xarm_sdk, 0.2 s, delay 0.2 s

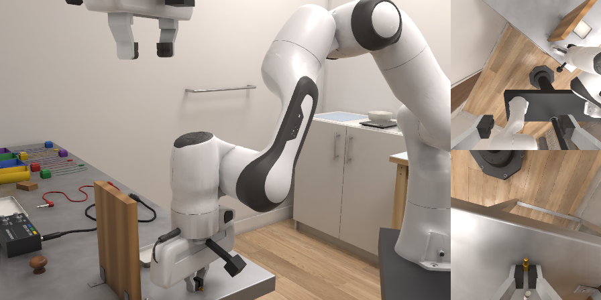R 517 61 13, 0 0 -100, 35 94 0, 5. L 481 293 449, 0 0 -100, 0 -100 0, 80. Camera 243 760 452, 29 -93 -23, -96 -29 0
right.set_servo_cartesian([517.1, 61.1, 12.9, 179.9, 0.0, 159.4])
right.set_gripper_position(56)
left.set_servo_cartesian([480.8, 292.7, 449.5, -180.0, 0.0, 0.0])
left.set_gripper_position(850)

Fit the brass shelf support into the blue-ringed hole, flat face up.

right.set_servo_cartesian([517.3, 60.1, 32.9, 179.9, 0.0, 154.9])
right.set_gripper_position(50)
